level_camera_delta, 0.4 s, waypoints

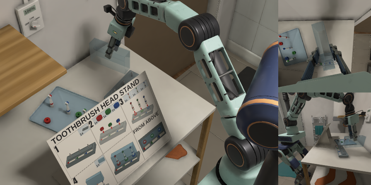R -102 1095 1179, -27 96 13, 47 2 88, 42. Base. Camera 2078, 0 75 66, 100 -1 0

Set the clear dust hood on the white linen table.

R551530573501502500490 B500500500
